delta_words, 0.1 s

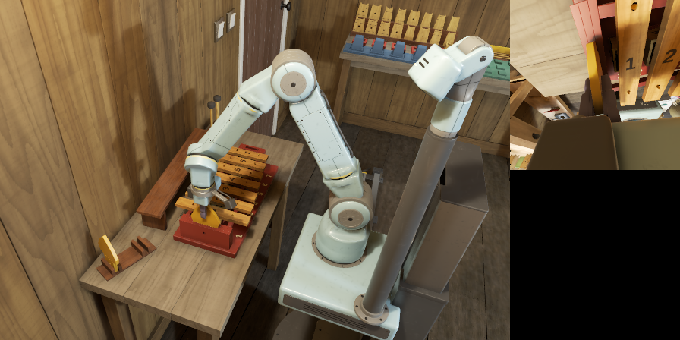R -105 837 846, 0 100 0, 33 0 94, 9. Base. Camera 979, 3 62 78, 100 -5 0

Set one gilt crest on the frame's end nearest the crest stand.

R open 13 B500500500
